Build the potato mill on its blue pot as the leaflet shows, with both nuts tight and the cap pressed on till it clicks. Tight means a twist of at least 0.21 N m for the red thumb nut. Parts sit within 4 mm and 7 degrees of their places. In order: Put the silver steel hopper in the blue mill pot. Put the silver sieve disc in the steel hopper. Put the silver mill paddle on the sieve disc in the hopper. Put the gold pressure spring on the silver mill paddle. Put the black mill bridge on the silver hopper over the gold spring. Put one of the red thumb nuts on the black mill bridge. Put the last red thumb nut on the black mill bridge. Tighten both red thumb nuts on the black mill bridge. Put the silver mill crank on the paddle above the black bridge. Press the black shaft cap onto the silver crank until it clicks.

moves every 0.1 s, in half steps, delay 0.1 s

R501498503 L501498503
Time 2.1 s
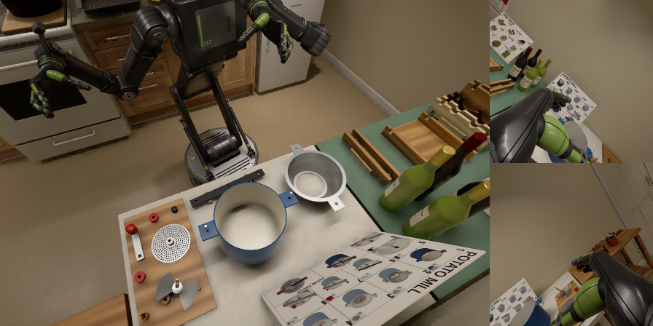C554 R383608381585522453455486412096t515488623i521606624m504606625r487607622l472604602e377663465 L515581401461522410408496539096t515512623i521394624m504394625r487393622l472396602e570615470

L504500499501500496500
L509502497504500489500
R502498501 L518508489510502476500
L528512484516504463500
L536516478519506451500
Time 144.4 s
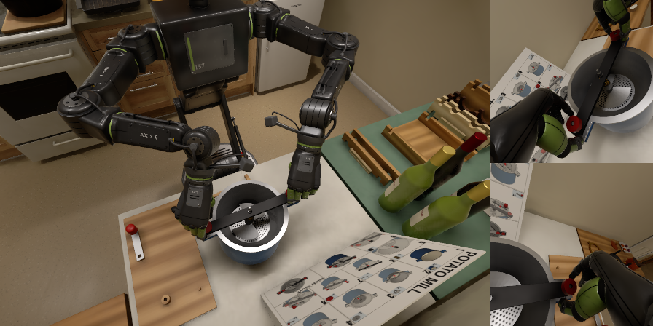C554 R478647303499600501503501400023t515520624i515573625m507544574r490540566l478539560e405599356 L535645328500600500498500600023t515479624i515427626m506456574r490460566l479461559e574598419

R500496502498408498500 L500496502500406500500
R500496502498406498500 L500498504500404500500
R500496500500410500500 L500498504502408500500
R502496500500414500500 L502498504502412500500
R504496502500416498500 L502498504502414498500
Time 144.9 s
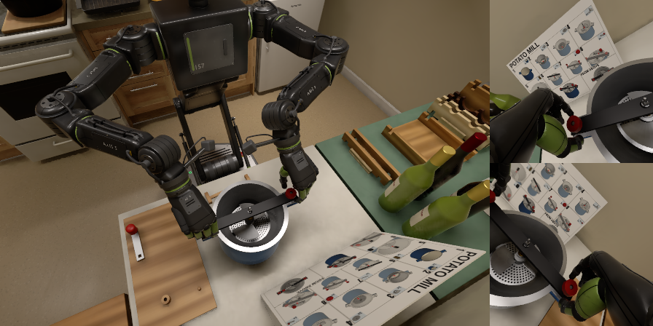C554 R478647303499600500571501430023t515520624i515573625m507544574r490540566l478539560e396602358 L535644328500600499429500571023t515479624i515427626m506456574r490460566l479461559e560596409

R504496502498416498500 L502500504502414498500e408498457
R502496502498414500500e544512489 L499500506502414500500
R502496504498434500500 L499496508502436500500
R504494504500470498500 L499498508502472500500
R501500506 L501500506
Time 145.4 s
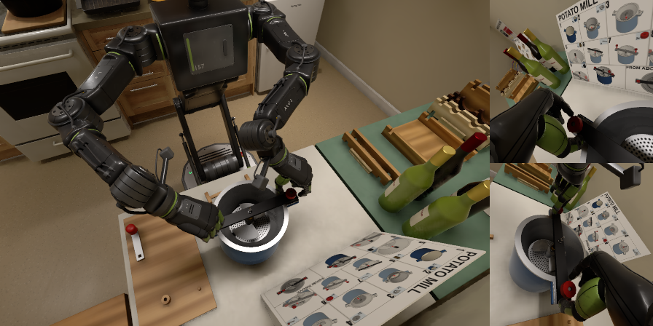C554 R478647303500600500599500490023t515520624i515573625m507544574r490540566l478539560e403605356 L535644328500600500401500510023t515479624i515427626m506456574r490460566l479461559e542596402

Ri500499500 Lt500499500i500502500
Rt499504500i500495500 L500496504500500500500t500495500i500506500
L500498504
Rt500504500i500495500 Lt500496500i500506500
Rt500504500i500495500 Lt500496500i500506500
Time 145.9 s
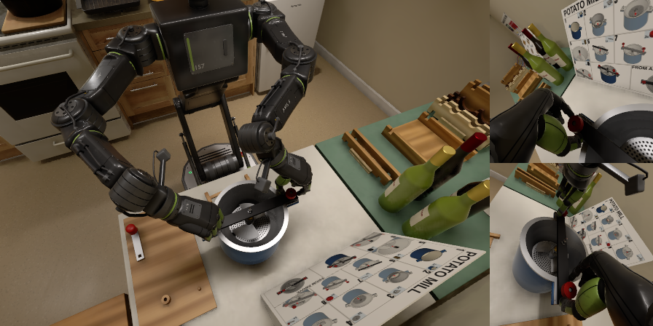C554 R478647303501600501600500490018t515523624i515569625m507544574r490540566l478539560e403605356 L535644328500600500400500510016t515475624i515431626m506456574r490460566l479461559e542596402

Rt500499500i500495500 Lt500496500i500501499
Ri500495500 Lt500496500i500500499
Ri500495500 Li501507498
Rt500503500i500497499 Lt501493498i502513498m500500497r500500498l500500498
Rt501508499i501493498m500500499r500500499l501500499 Lt501489496i502517496r500500497
